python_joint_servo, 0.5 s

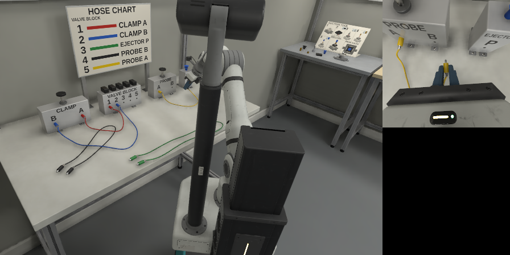R joints -15 39 73 28 49 -61, 735 264 920, 26 44 -86, 87 -49 1, 12. Torso joints 353. Base. Camera -629 168 1513, 84 3 -54, 8 -99 7
arm.servo_j([-0.262, 0.676, 1.267, 0.494, 0.860, -1.064])
arm.gripper.move(0.012)
torso.move(0.353)
base.move(0.000, 0.000, 0.000)

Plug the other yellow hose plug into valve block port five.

arm.servo_j([-0.408, 0.408, 1.628, 0.438, 0.680, -0.854])
arm.gripper.move(0.000)
